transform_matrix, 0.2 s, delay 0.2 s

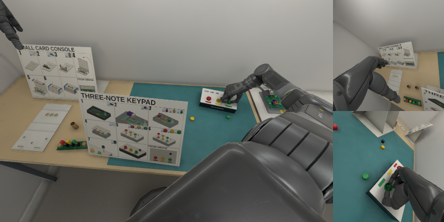R 278 -634 37, 0 0 -100, 60 80 0, 12, tips 17 28 107, 18 65 108, 7 44 74, -10 40 66, -21 39 59. L 602 58 467, 0 0 -100, -100 0 0, 96, tips 15 12 123, 21 -106 124, 4 -106 125, -13 -107 122, -28 -104 102. Base. Head -35 52. Camera 55 -47 642, 50 -35 -80, -57 -82 0
right matrix: -0.796 0.605 0.002 0.278 0.605 0.796 -0.002 -0.634 -0.003 0.000 -1.000 0.037; gripper: 0.012; thumb: 0.017 0.028 0.107; index: 0.018 0.065 0.108; middle: 0.007 0.044 0.074; ring: -0.010 0.040 0.066; little: -0.021 0.039 0.059
left matrix: 0.000 -1.000 0.003 0.602 -1.000 0.000 0.003 0.058 -0.003 -0.003 -1.000 0.467; gripper: 0.096; thumb: 0.015 0.012 0.123; index: 0.021 -0.106 0.124; middle: 0.004 -0.106 0.125; ring: -0.013 -0.107 0.122; little: -0.028 -0.104 0.102
base: 0.000 0.000 0.000
head: -0.612 0.912

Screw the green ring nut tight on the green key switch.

right matrix: -0.487 0.873 0.002 0.277 0.873 0.487 -0.004 -0.634 -0.005 0.000 -1.000 0.036; gripper: 0.000; thumb: 0.018 0.034 0.104; index: 0.019 0.059 0.105; middle: 0.007 0.044 0.071; ring: -0.010 0.040 0.063; little: -0.021 0.039 0.056
left matrix: 0.000 -1.000 0.003 0.602 -1.000 0.000 0.004 0.059 -0.004 -0.003 -1.000 0.467
